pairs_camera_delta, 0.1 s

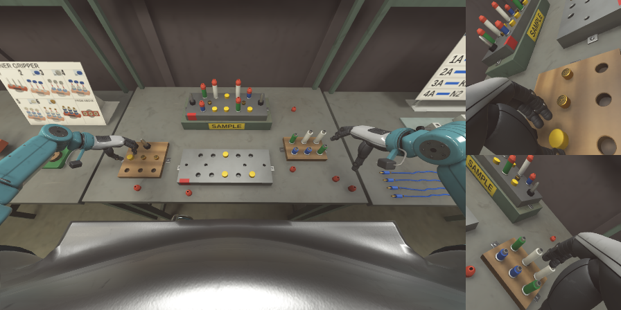R 367 -11 508, 0 50 87, -20 -85 49, 96, tips 15 -12 123, 23 106 124, 6 106 125. L -460 -2 676, 0 50 87, -77 55 -32, 40, tips 15 -19 125, 24 -74 125, 6 -74 125. Base. Head 0 60. Camera 636, 0 -50 -87

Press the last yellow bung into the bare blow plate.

R: position x=+0 y=+0 z=+0 rotation rx=+0.0 ry=-0.1 rz=+0.0 thumb thumb_x=+0 thumb_y=+0 thumb_z=+0 index index_x=-1 index_y=+0 index_z=+0 middle middle_x=+0 middle_y=+0 middle_z=+0 | L: position x=+0 y=+7 z=+11 grip=-23 thumb thumb_x=+0 thumb_y=-13 thumb_z=+0 index index_x=+0 index_y=+12 index_z=+0 middle middle_x=+0 middle_y=+12 middle_z=+0 | base forward=+0 left=+0 turn_left=+0.0
